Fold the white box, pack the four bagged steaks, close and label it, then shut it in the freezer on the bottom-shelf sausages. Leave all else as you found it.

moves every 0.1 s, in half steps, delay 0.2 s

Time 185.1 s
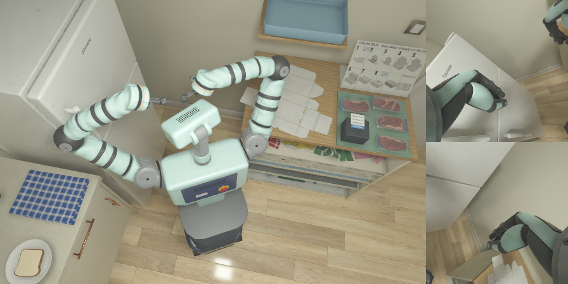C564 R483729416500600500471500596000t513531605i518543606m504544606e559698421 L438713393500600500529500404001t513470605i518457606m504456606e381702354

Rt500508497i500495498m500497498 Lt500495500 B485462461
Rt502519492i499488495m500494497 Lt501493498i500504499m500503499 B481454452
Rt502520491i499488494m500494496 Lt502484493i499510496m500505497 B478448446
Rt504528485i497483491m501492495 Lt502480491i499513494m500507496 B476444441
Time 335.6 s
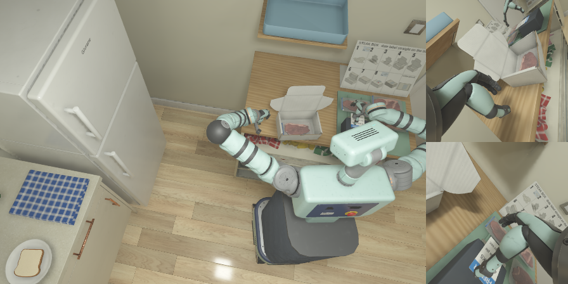C564 R688809439500600499512501599081t513484600i518595600m504596602e748766374 L563810431513598511426517436035t513485604i518437605m503437605e504725368

R604496499500506500500
R604496499500506500500
R605496500
R607500499500504500500
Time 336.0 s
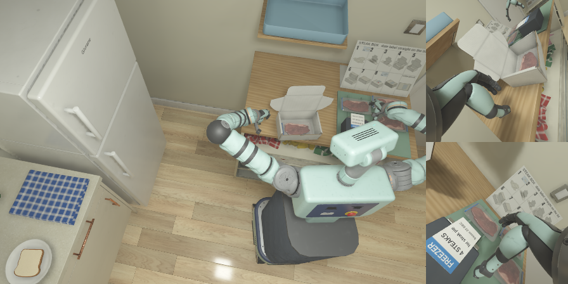C564 R711809439500600500516500599081t513484600i518595600m504596602e754756358 L563810431513598511426517436035t513485604i518437605m503437605e504725368

R604508499500506500500
R602522500502506499500
R599532500502506499500
R584528497
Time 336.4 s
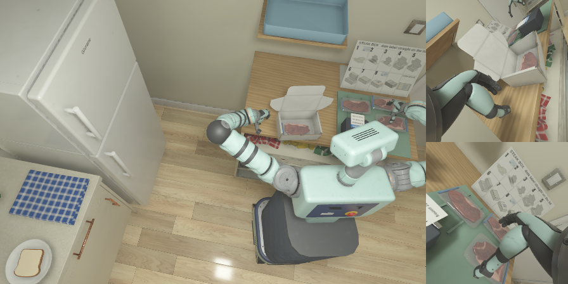C564 R735811440499600500519500598081t513484600i518595600m504596602e754748349 L563810431513598511426517436035t513485604i518437605m503437605e504725368

R563522497499504498500
R533512498
hold
hold
